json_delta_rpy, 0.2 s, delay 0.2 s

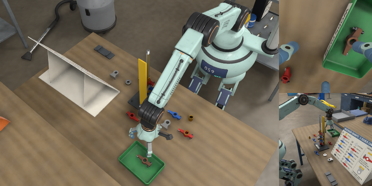R 606 -75 76, 0 -9 -100, 95 -31 3, 104, tips 0 -60 147, 52 30 147, -52 30 147. Base. Camera 1076 217 1171, -49 -33 -80, -53 85 -2

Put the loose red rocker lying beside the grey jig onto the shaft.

{"arm": {"position": {"x": -17.1, "y": -21.4, "z": 1.9}, "rotation": {"roll": -4.2, "pitch": 0.1, "yaw": -6.6}}}
